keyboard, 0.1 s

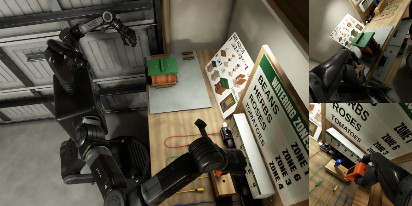R 180 700 221, -3 100 2, 99 2 15, 36, tips 14 19 124, 24 70 125, 6 71 126, -10 43 56, -22 42 51. L -232 828 1046, 11 99 -6, -87 12 48, 10, tips 18 -29 106, 18 -64 108, 6 -43 74, -10 -40 66, -21 -39 59. Base. Camera 1015, -8 81 58, 100 9 0

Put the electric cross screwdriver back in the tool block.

R> d14 f10 x15
